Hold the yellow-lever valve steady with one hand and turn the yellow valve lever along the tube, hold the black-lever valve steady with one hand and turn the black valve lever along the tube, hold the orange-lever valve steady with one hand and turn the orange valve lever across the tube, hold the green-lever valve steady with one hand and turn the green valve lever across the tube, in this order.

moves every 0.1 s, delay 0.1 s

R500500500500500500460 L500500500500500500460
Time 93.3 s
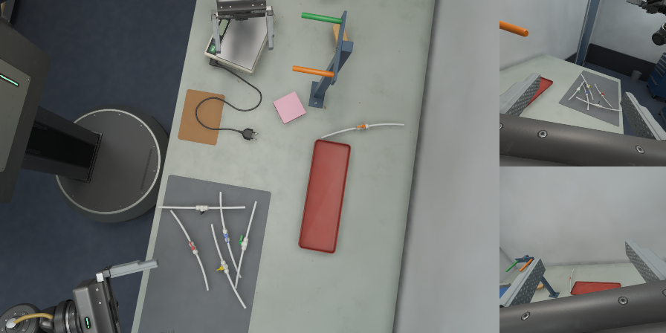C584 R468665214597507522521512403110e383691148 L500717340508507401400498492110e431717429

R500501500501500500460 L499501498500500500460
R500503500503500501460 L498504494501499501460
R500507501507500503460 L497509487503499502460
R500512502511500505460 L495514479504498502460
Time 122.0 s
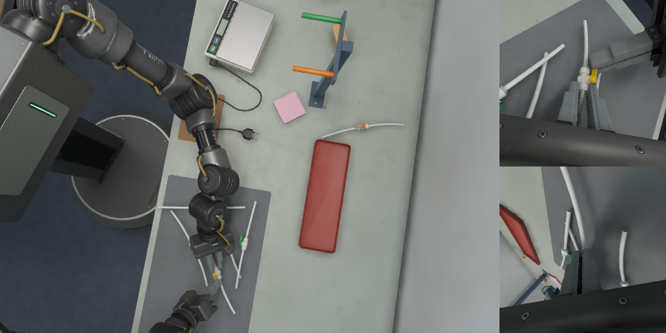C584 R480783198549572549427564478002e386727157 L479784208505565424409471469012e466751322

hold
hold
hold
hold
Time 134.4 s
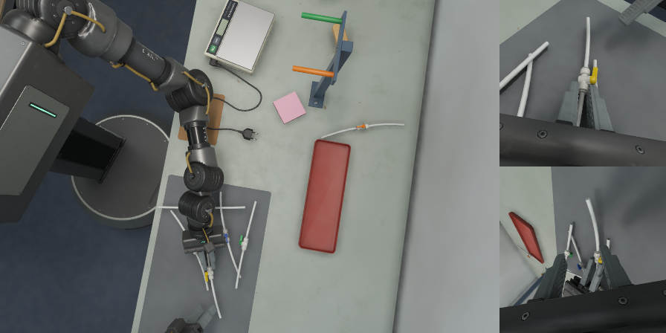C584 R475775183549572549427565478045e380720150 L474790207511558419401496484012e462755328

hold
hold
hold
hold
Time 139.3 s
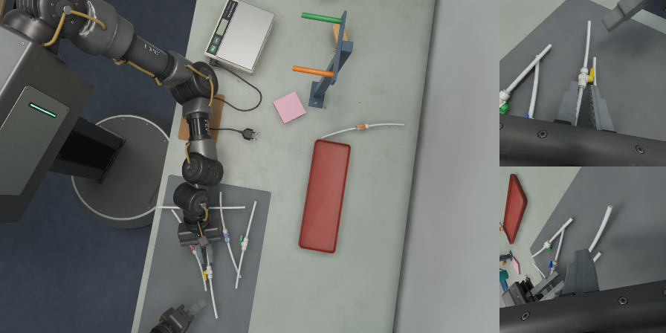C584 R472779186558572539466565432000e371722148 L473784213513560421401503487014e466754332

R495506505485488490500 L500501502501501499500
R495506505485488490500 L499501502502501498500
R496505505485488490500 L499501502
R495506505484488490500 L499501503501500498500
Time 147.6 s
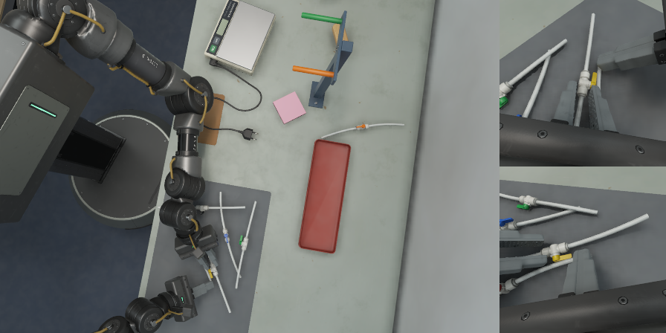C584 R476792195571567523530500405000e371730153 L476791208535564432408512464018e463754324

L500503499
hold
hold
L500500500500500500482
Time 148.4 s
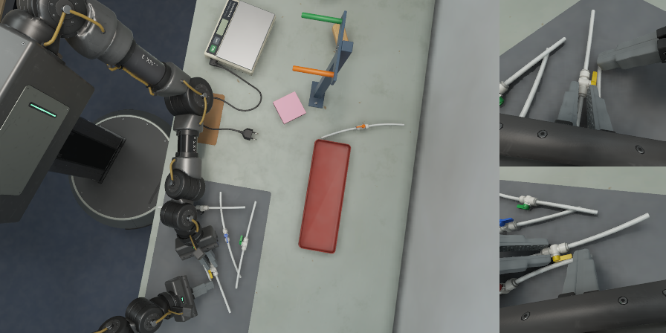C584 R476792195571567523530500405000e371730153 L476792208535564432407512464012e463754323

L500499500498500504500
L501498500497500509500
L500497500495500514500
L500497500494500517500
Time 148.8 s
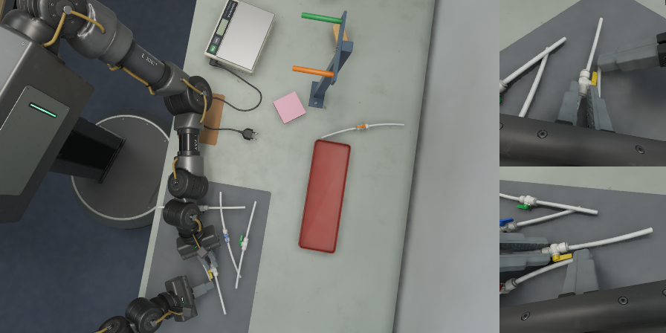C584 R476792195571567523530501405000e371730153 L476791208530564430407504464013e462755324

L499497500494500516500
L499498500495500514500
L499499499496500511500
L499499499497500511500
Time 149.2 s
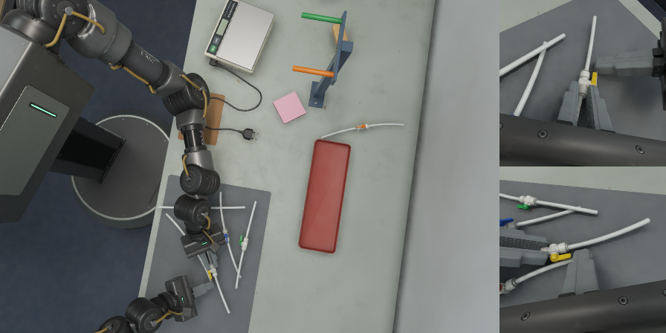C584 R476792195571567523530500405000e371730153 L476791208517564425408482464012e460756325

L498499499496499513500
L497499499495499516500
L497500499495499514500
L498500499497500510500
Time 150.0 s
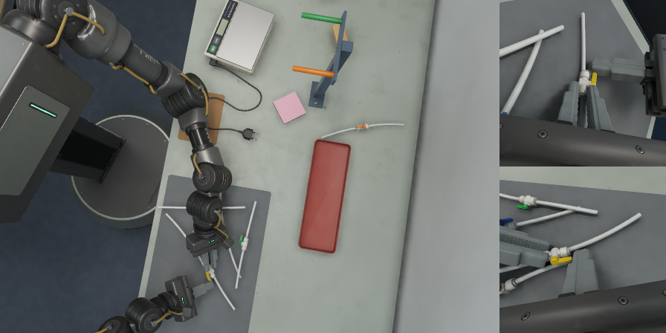C584 R476792195571567523530501405000e371730153 L475791207502559420417457466012e459757325

hold
hold
hold
hold
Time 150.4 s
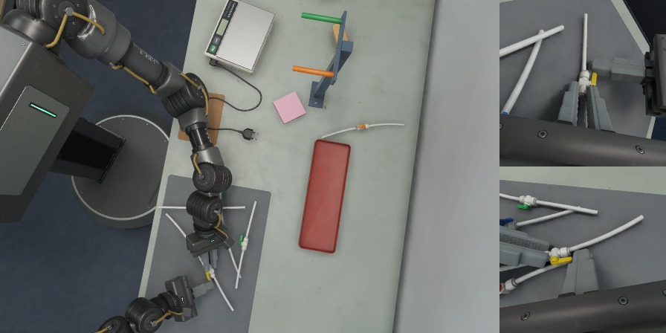C584 R476792195571567523530501405000e371730153 L475791207502559420417457466012e459757325

hold
hold
hold
hold
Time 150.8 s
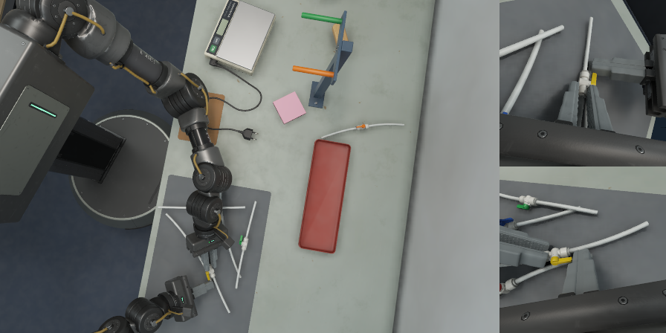C584 R476792195571567523530501405000e371730153 L475791207502560420417457466012e459757325

hold
hold
hold
hold
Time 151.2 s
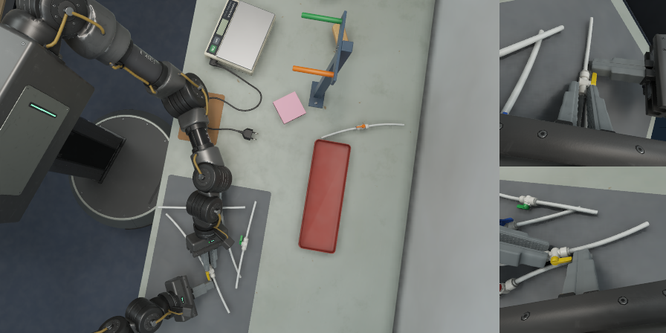C584 R476792195571567523530500405000e371730153 L475790207502559420417457466012e459757325

hold
hold
hold
hold
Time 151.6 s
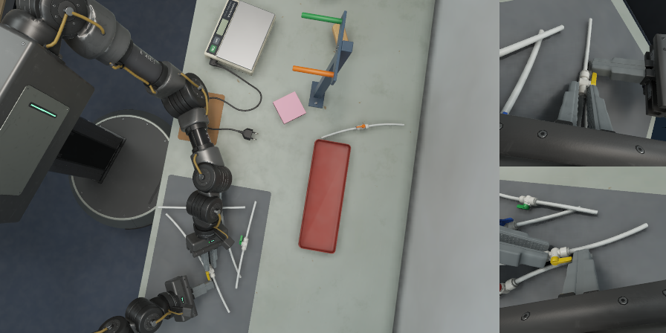C584 R476792195571567523530501405000e371730153 L475791207502560420417457466012e459757325

hold
hold
hold
hold
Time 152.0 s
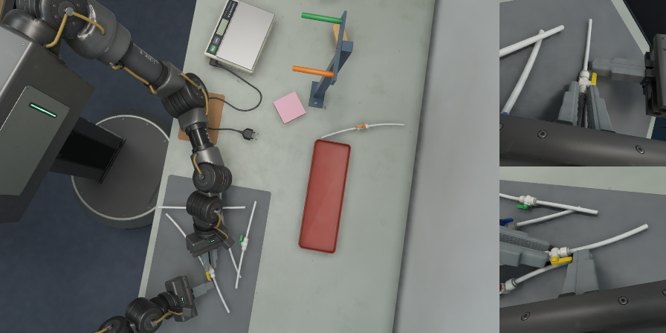C584 R476792195571567523530501405000e371730153 L475791207502560420417457466012e459757325

hold
hold
hold
hold
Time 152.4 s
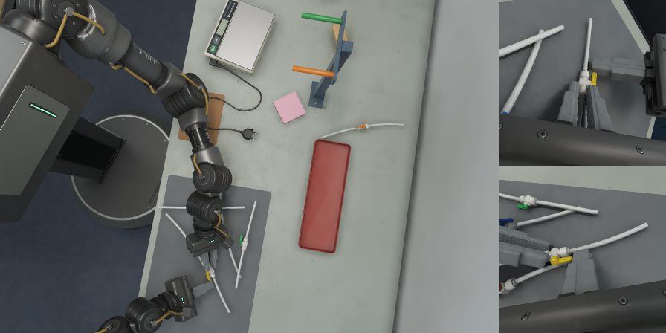C584 R476792195571567523530501405000e371730153 L475791207502560420417457466012e459757325

hold
hold
hold
hold
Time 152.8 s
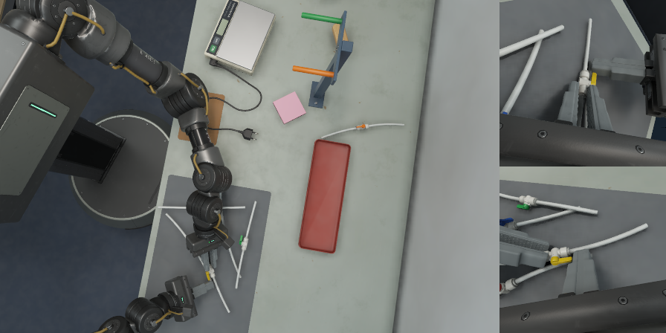C584 R476792195571567523530501405000e371730153 L475791207502560420417457466012e459757325

hold
hold
hold
hold
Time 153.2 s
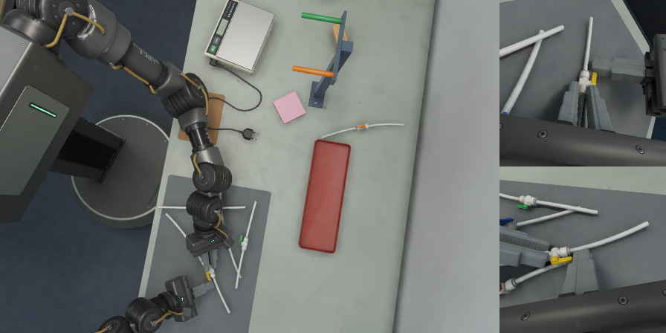C584 R476792195571567523530501405000e371730153 L475791207502559420417457466012e459757325

hold
hold
hold
hold
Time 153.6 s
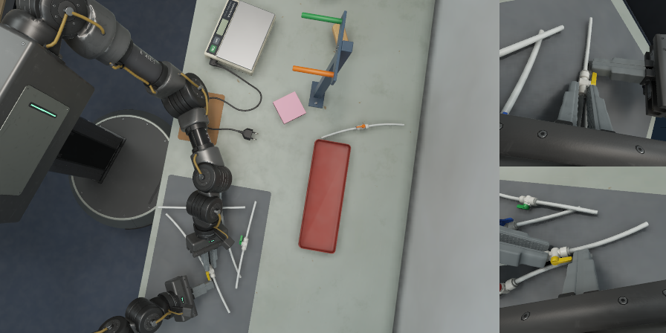C584 R476792195571567523530501405000e371730153 L475791207502560420417457466012e459757325

hold
hold
hold
hold
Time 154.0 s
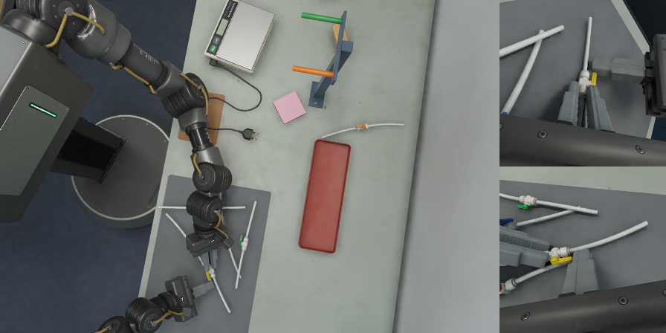C584 R476792195571567523530500405000e371730153 L475791207502559420417457466012e459757325

hold
hold
hold
hold
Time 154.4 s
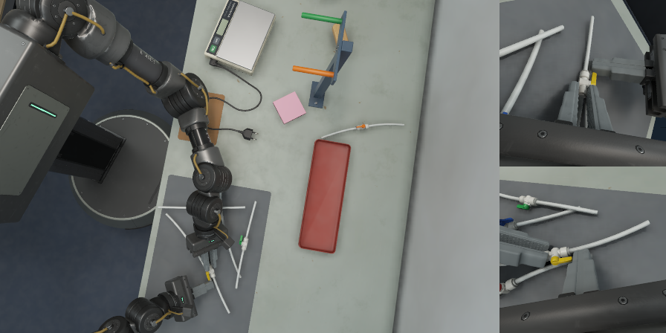C584 R476792195571567523530501405000e371730153 L475791207502559420417457466013e459757325

hold
hold
hold
L501500500500499500500
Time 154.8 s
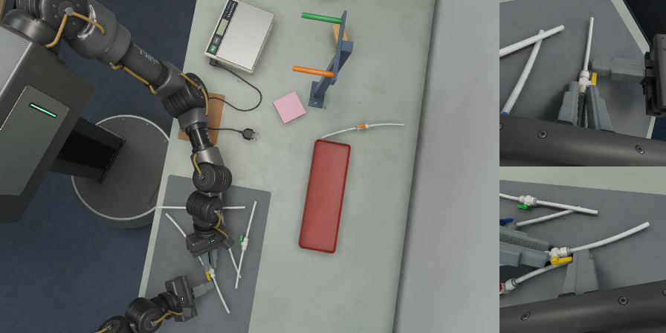C584 R476792195571567523530501405000e371730153 L475791207502560420417457466012e459757325

L501501500500498500500
L500501500500498500500
L500500500500498500510
L500500500500499500505
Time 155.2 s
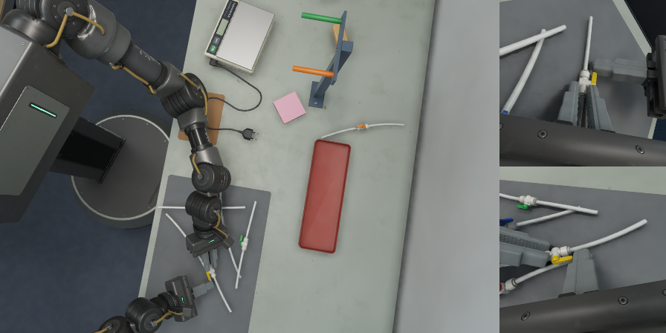C584 R476792195571567523530501405000e371730153 L475791207504560420417457464012e459757325

hold
hold
hold
hold
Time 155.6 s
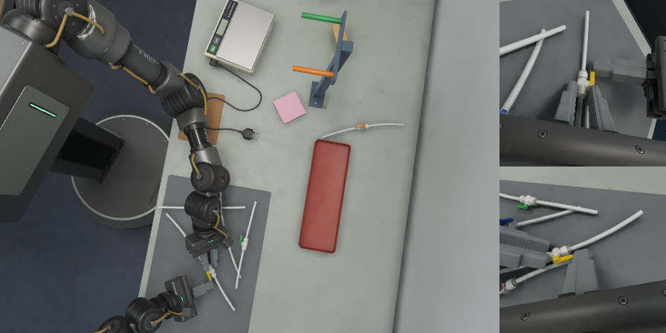C584 R475792195571567523530500405000e371730153 L475791207504560420418457463017e459757325

L501500501
R498498499 L501496502e498501501
R494495498 L501492505
R488488496 L499485507
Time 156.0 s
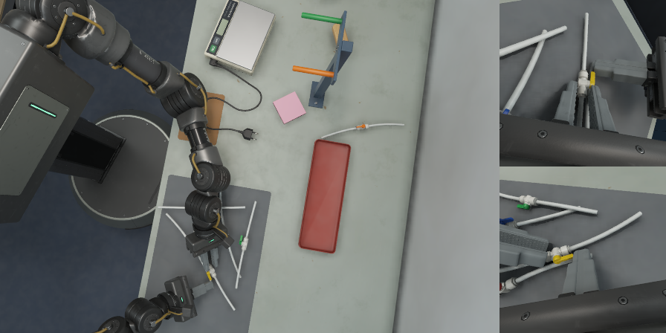C584 R475792195571567523530500405000e371730153 L475790208504560420418457463017e458757325

R484482496 L499481509
R483480495 L499482508
R486482496 L499487506
R492488497 L500493503
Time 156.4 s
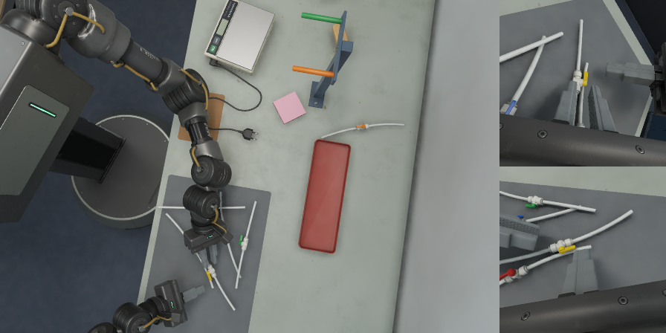C584 R469785193571567522530500405000e366726149 L475784211505560420418457463017e460757328

hold
hold
hold
hold
R499499502500500500530 L500499501499502500505
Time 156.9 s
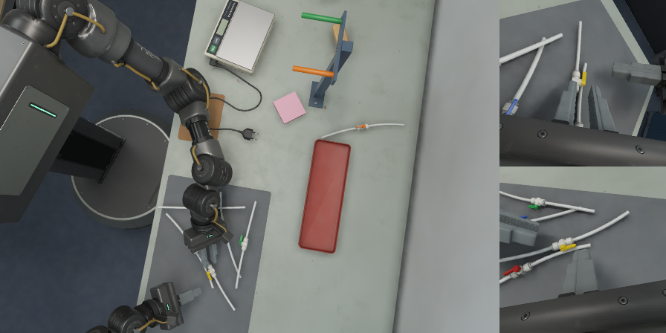C584 R468783193571567522530500405000e364724148 L475782211504560420418457463017e460757328

R499497504 L499498501498504499500
R500495507499501500500 L499496503497509498500
R500492510499503500500 L498495505496513498500
R500491514500503500500 L499494507494517497500
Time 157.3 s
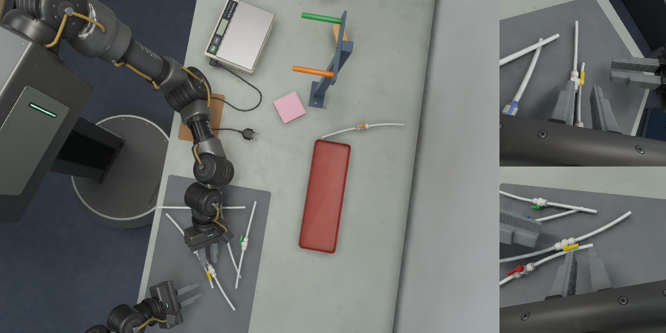C584 R468782194571567522529500404025e364724148 L474782212501558418415457469022e462756329

R499491516500503500500 L498494509493519496500
R499492517500503500500 L498493511493520494500
R498492518500504500500 L498493513493520493500
R499493519500503500500 L499494514493519493500
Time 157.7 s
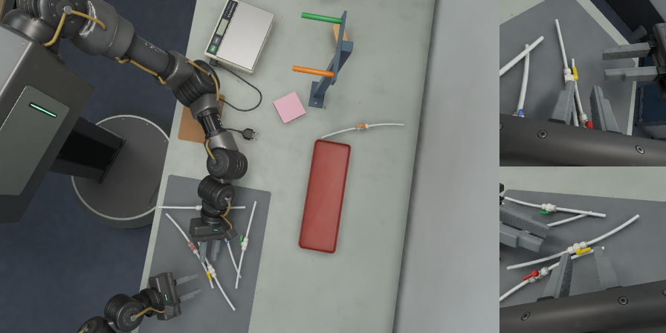C584 R467779200572567519525500403030e366725149 L474779215483551416408461494022e468752332

R499494520500503500500 L499495515493519493500
R499495519500503500500 L500496515493519492500
R499496519500503500500 L500497516494519491500
R499497519500502500500 L500498517495519490500e514486500
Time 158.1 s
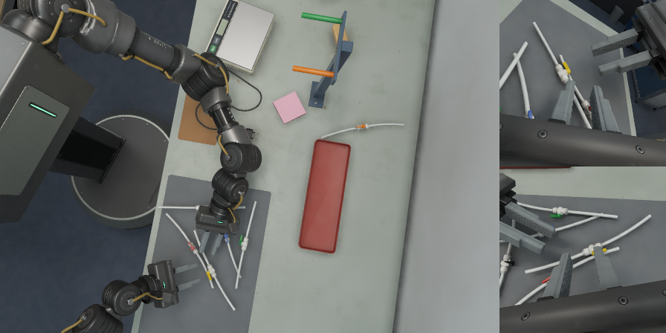C584 R467776207573567515521500402030e369728151 L473777221467546418407471522022e474747335

R499497519500503500500 L500498517495519490500e514484499
R499497520500503500500 L500499518495519490500
R499497520500503500500 L501500518496519490500
R498498520499502500500 L501501518497519490500
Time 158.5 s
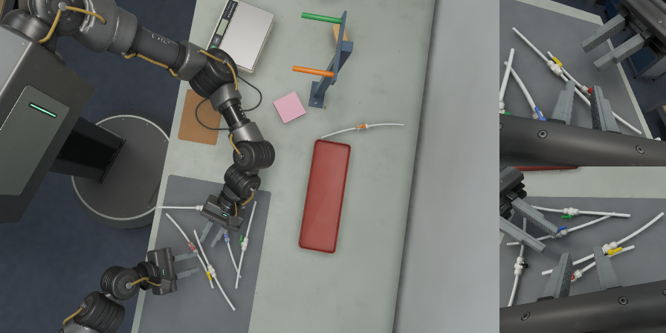C584 R466775214573567513517500401030e373730154 L473777227453546425412486546022e480741335

R498499520499502500500 L500502518498519490500
R498499520500503500500 L500503518499519490500e517473491
R499499519500503500500 L500503517500520490500e519466488
R499500519500503500500 L501503516500520490500e519462484
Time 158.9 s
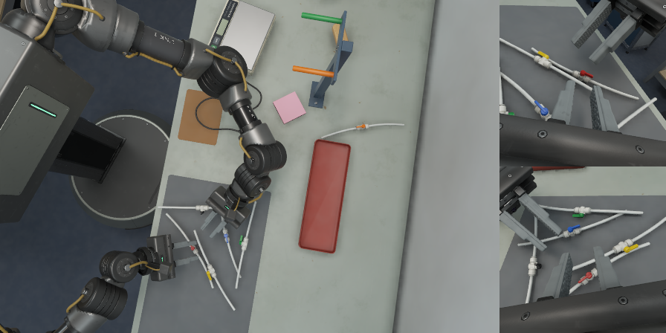C584 R466775222574567510514499401030e378734158 L473778234442551437426500567022e486732333

R499501520500503500500 L501504516501520491500e517461480
R499501520500503500500 L500505515502520492500e513461475
R498501520500503500500 L500505515502521493500e509461470
R498502519500503500500 L500505514503521494500e506458465
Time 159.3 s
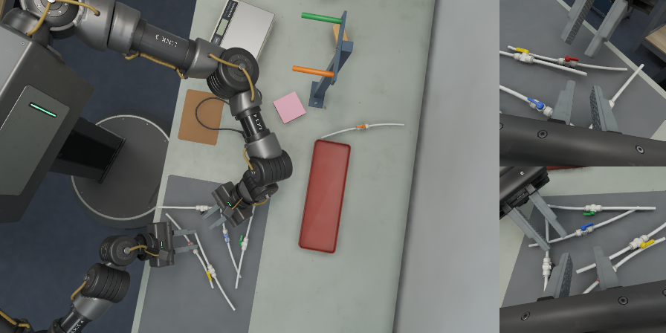C584 R465775230574567507510499400030e383738164 L474779241434559454448507585022e493717326

R498503519500503499500 L500505513504521495500e501457461
R499504519500504499500 L500506513504521495500e497459459
R499504519500504499500 L501506513505521496500e489467457
R500504518500503499500 L501506512505519497500e486477460
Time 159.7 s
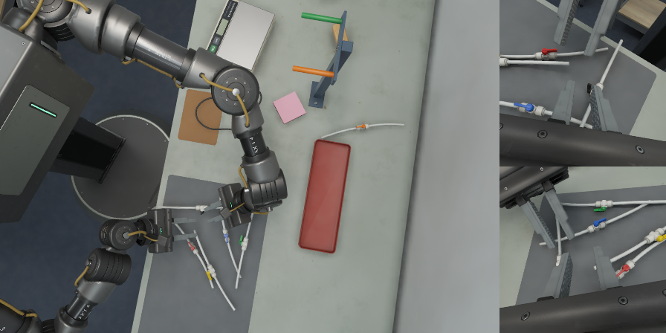C584 R465776238575567503505499400030e387741169 L474781246428565476474506596022e494701311

R500505514500503500500 L501505510505516498500e485486465
R500504509500503500500 L501504507504512499500e486492475
R498503506 L500502504502508499500
R499501503 L500501502501504499500
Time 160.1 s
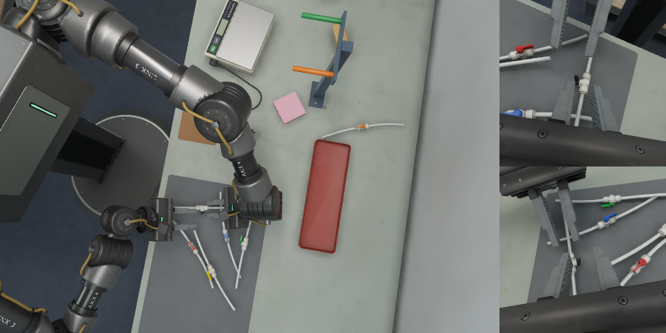C584 R464778243575566500501499400030e397736171 L474783250427568497496501600022e489694298

hold
hold
hold
R501502500499500500470 L498503500
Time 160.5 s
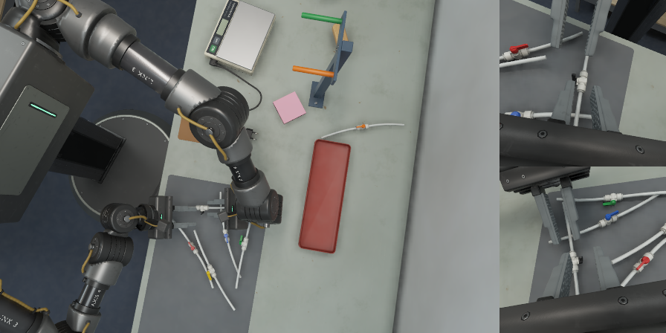C584 R464778244575566500500499400030e400733171 L474783250427569500500500600022e487694296

R503504500 L497506501
R507508500 L496511501
R509511500499500500500 L495515501
R510512501 L493517500
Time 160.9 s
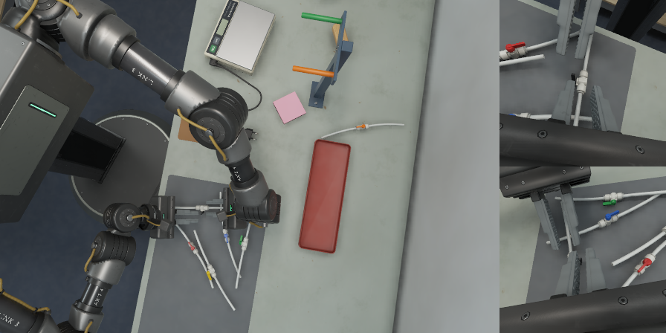C584 R466780244575566499500498400003e402732171 L473786250427569500500500600022e487695296

R509511501 L493516500
R506508500 L495512500500500500500
R503505500 L497508500
hold
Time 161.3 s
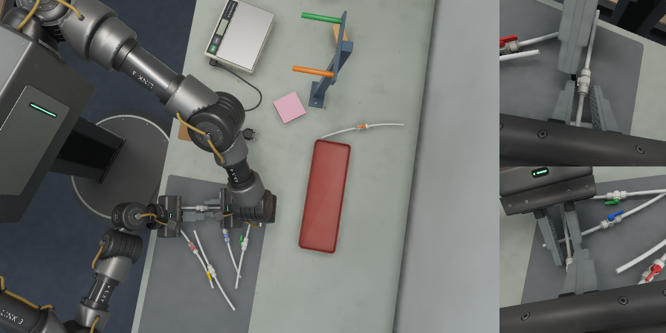C584 R469784244575566498500498400000e406729173 L471792250427568500500500600022e485700295

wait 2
L500500501500500500478
R500500500
L500500500
hold
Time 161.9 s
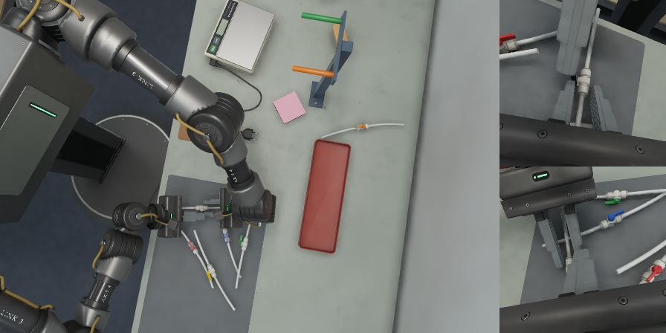C584 R469785244575566499500498400000e406729173 L471793250427568500500500600022e485701295

hold
hold
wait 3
R502503500e500502502
R505505500e501502503
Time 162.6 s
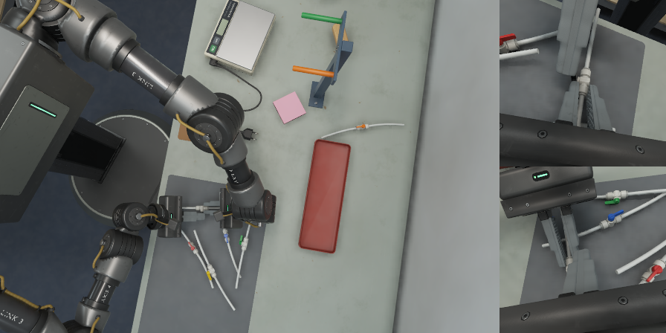C584 R470785244575566499500498400000e406729173 L471793250427568500500500600012e485701295

R505506500e502501503
R504505500e502500502
R500504500e502499501
R497502500
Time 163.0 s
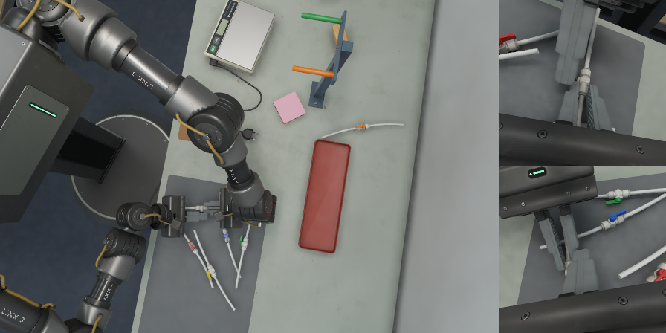C584 R471787244575566499500498400000e406730174 L471793250427568500500500600012e485701295

R494501500
R491501500
R490503501
R490505501
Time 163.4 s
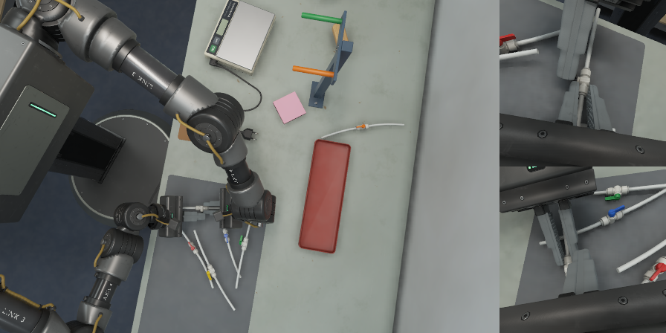C584 R469787244575566498500498400000e408728174 L471793250427568500500500600012e485701295

R491506501
R492508501
R495509502
R496510502
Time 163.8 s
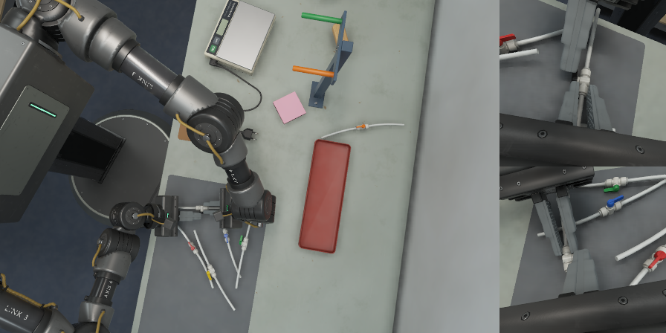C584 R466790244575566498500498400000e412724175 L470793250427568500500500600012e485701295

R498508501
R499507501
hold
hold
